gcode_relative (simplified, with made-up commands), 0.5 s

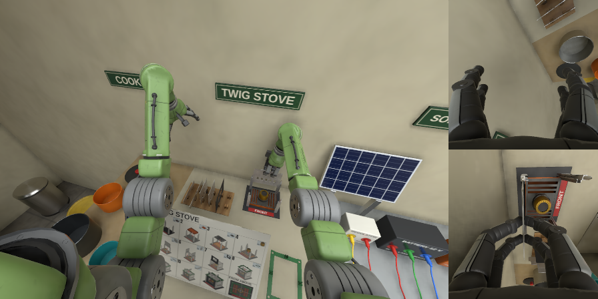R 676 -108 176, 2 15 -99, -100 6 -1, 0, tips 18 -5 146, 18 6 146, -18 6 146, -18 -5 146. L 640 296 429, 45 8 -89, -71 64 -30, 126, tips 18 74 147, 18 -74 147, -18 -74 147, -18 74 147. Base. Camera 118 16 812, 73 13 -67, 18 -98 0

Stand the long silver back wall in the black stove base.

T1 G91 G1 X-0.1 Y-0.2 Z-51.6
T1 M100 (thumb) 0.0 -0.8 1.2
T1 M100 (index) 0.0 -1.2 -0.3
T1 M100 (ring) 0.0 -0.5 1.1
